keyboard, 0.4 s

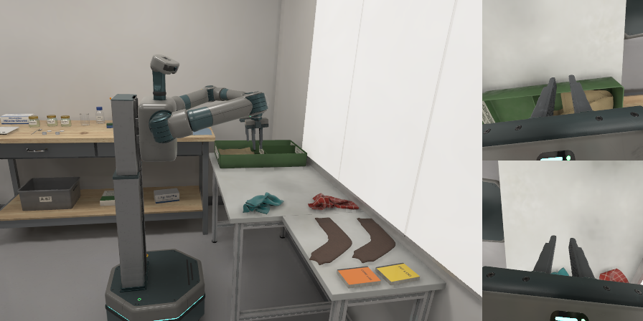R 117 523 1864, 9 100 2, 98 -9 17, 28. L 83 524 2055, 8 100 2, -98 9 -17, 28. Base. Camera 1536, 1 31 95, 100 -4 0

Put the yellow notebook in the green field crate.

B 7 -130 -0.1
